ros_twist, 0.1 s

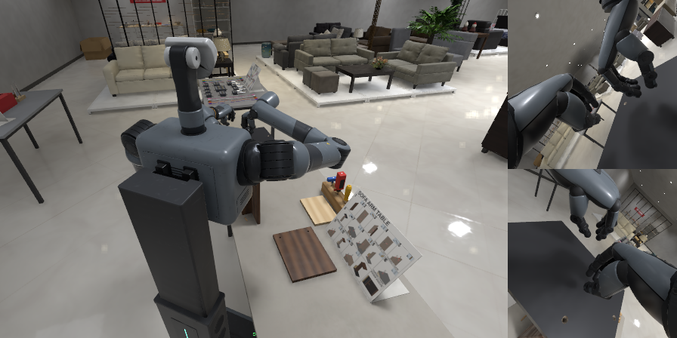R 556 69 1256, 7 11 -99, 51 85 13, 11, tips 17 33 124, 25 60 124, 6 60 124, -14 61 121. L 555 168 1298, 58 12 -80, -80 22 -55, 10, tips 16 -33 123, 25 -60 124, 6 -60 124, -14 -61 121. Base. Camera -474 -398 1799, 76 33 -56, 39 -92 -1

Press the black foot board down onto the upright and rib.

right_twist: {linear: {x: 0.054, y: 0.040, z: -0.001}, angular: {x: 0.00, y: 0.00, z: -0.64}}
right_gripper: {position: 0.011}
right_thumb: {thumb_x: 0.000, thumb_y: 0.000, thumb_z: 0.000}
right_index: {index_x: 0.000, index_y: 0.000, index_z: 0.000}
right_middle: {middle_x: 0.000, middle_y: 0.000, middle_z: 0.000}
right_ring: {ring_x: 0.000, ring_y: 0.000, ring_z: 0.000}
left_twist: {linear: {x: 0.074, y: -0.039, z: -0.003}, angular: {x: -0.11, y: 0.60, z: -0.27}}
left_gripper: {position: 0.011}
left_thumb: {thumb_x: 0.000, thumb_y: 0.000, thumb_z: 0.000}
left_index: {index_x: 0.000, index_y: 0.000, index_z: 0.000}
left_middle: {middle_x: 0.000, middle_y: 0.000, middle_z: 0.000}
left_ring: {ring_x: 0.000, ring_y: 0.000, ring_z: 0.000}
cmd_vel: {linear: {x: 0.000, y: 0.000}, angular: {z: 0.00}}
